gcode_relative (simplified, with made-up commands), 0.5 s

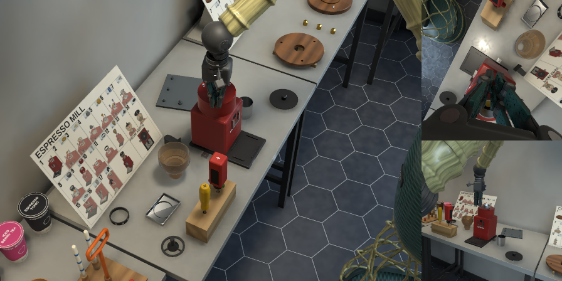R 732 -215 258, 0 -1 -100, 100 1 0, 7. Base. Camera 485 972 1452, 14 -64 -75, -98 -21 0

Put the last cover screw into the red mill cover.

G91 G1 X0.2 Y-0.1 Z-10.8 A0.0 B0.0 C0.0 S0.0
